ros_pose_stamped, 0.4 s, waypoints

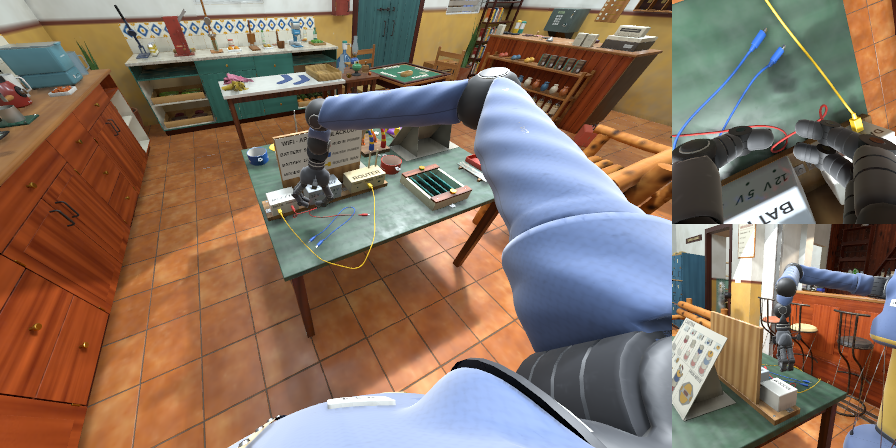R 839 -96 91, -2 17 -99, 27 95 16, 24, tips 0 -24 159, 15 22 160, -15 23 160. Base. Camera 136 -24 702, 67 -17 -72, -24 -97 0
pose: {position: {x: 0.8390, y: -0.0960, z: 0.0910}, orientation: {x: -0.134, y: -0.987, z: -0.082, w: 0.023}}
gripper: {position: 0.0235}
thumb: {thumb_x: 0.0000, thumb_y: -0.0236, thumb_z: 0.1586}
index: {index_x: 0.0152, index_y: 0.0221, index_z: 0.1600}
middle: {middle_x: -0.0152, middle_y: 0.0228, middle_z: 0.1600}
base: {forward: 0.0000, left: 0.0000, turn_left: 0.000}

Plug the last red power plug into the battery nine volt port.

pose: {position: {x: 0.8294, y: -0.1630, z: 0.0885}, orientation: {x: -0.363, y: -0.930, z: -0.050, w: 0.027}}
gripper: {position: 0.0231}
thumb: {thumb_x: 0.0000, thumb_y: -0.0235, thumb_z: 0.1590}
index: {index_x: 0.0152, index_y: 0.0220, index_z: 0.1601}
middle: {middle_x: -0.0152, middle_y: 0.0225, middle_z: 0.1602}
